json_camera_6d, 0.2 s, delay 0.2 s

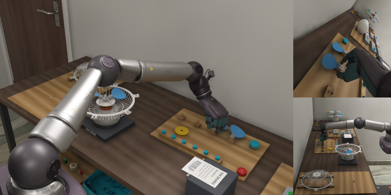R 259 116 1204, -3 85 52, 79 34 -51, 15, tips 15 26 125, 15 68 126, 6 43 74, -10 40 66, -22 39 59. Base. Camera 751, 3 -86 -52
{"arm": {"position": [0.259, 0.116, 1.204], "rotation": [0.612, -0.392, 0.687, 0.790, 0.340, -0.510], "gripper": 0.015, "thumb": [0.015, 0.026, 0.125], "index": [0.015, 0.068, 0.126], "middle": [0.006, 0.043, 0.074], "ring": [-0.010, 0.040, 0.066], "little": [-0.022, 0.039, 0.059]}, "base": [0.000, 0.000, 0.000]}

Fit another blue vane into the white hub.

{"arm": {"position": [0.260, 0.115, 1.203], "rotation": [0.612, -0.392, 0.687, 0.790, 0.340, -0.510], "gripper": 0.001, "thumb": [0.015, 0.035, 0.124], "index": [0.016, 0.056, 0.125], "middle": [0.006, 0.043, 0.074], "ring": [-0.010, 0.040, 0.066], "little": [-0.021, 0.040, 0.059]}, "base": [0.000, 0.000, 0.000]}
